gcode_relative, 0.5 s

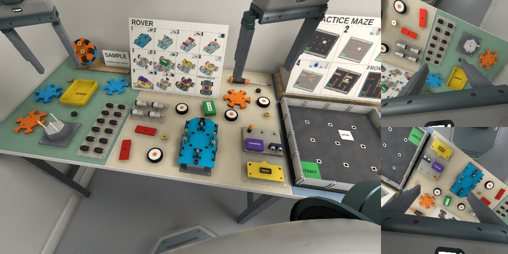R 433 -293 327, 0 0 -100, 0 100 0, 128. L 677 226 276, 0 0 -100, -9 100 0, 88. Base. Camera 126 -21 588, 57 -16 -80, -27 -96 0

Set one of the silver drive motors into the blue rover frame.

T2 G91 G1 X15.7 Y-12.6 Z-107.8 A-0.1 B-0.2 C32.0 S40.4
